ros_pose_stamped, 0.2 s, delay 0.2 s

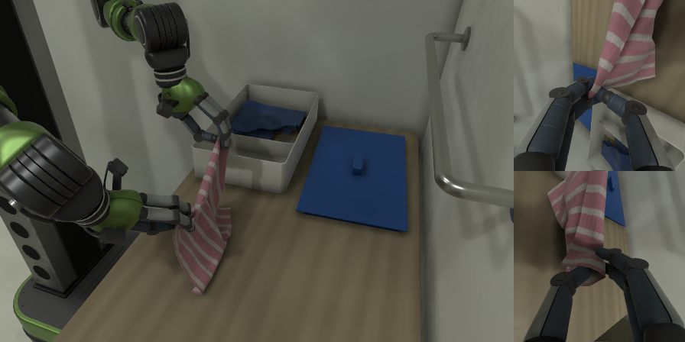R 514 -237 143, 57 62 -53, 67 1 74, 0, tips 0 -1 144, 12 3 146, -12 3 147. L 501 -44 184, 71 -3 -70, -70 -2 -71, 0, tips 0 -3 142, 12 -5 147, -12 2 143. Base. Camera 785 -626 574, -28 76 -58, 94 34 -1
right_pose: {position: {x: 0.5139, y: -0.2374, z: 0.1433}, orientation: {x: 0.513, y: 0.710, z: 0.480, w: 0.056}}
right_gripper: {position: 0.0000}
right_thumb: {thumb_x: 0.0000, thumb_y: -0.0006, thumb_z: 0.1438}
right_index: {index_x: 0.0115, index_y: 0.0034, index_z: 0.1463}
right_middle: {middle_x: -0.0115, middle_y: 0.0028, middle_z: 0.1474}
left_pose: {position: {x: 0.5011, y: -0.0439, z: 0.1837}, orientation: {x: -0.655, y: 0.649, z: -0.288, w: 0.259}}
left_gripper: {position: 0.0000}
left_thumb: {thumb_x: 0.0000, thumb_y: -0.0028, thumb_z: 0.1423}
left_index: {index_x: 0.0115, index_y: -0.0054, index_z: 0.1472}
left_middle: {middle_x: -0.0115, middle_y: 0.0020, middle_z: 0.1434}
base: {forward: 0.0000, left: 0.0000, turn_left: 0.000}

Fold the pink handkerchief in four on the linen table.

right_pose: {position: {x: 0.4842, y: -0.2381, z: 0.1170}, orientation: {x: 0.513, y: 0.711, z: 0.478, w: 0.054}}
right_thumb: {thumb_x: 0.0000, thumb_y: 0.0298, thumb_z: 0.1210}
right_index: {index_x: 0.0115, index_y: -0.0230, index_z: 0.1302}
right_middle: {middle_x: -0.0115, middle_y: -0.0262, middle_z: 0.1287}
left_pose: {position: {x: 0.4657, y: -0.0450, z: 0.1545}, orientation: {x: -0.657, y: 0.651, z: -0.283, w: 0.255}}
left_thumb: {thumb_x: 0.0000, thumb_y: -0.0291, thumb_z: 0.1221}
left_index: {index_x: 0.0115, index_y: 0.0232, index_z: 0.1296}
left_middle: {middle_x: -0.0115, middle_y: 0.0205, middle_z: 0.1317}
base: {forward: 0.0000, left: -0.0001, turn_left: 0.000}
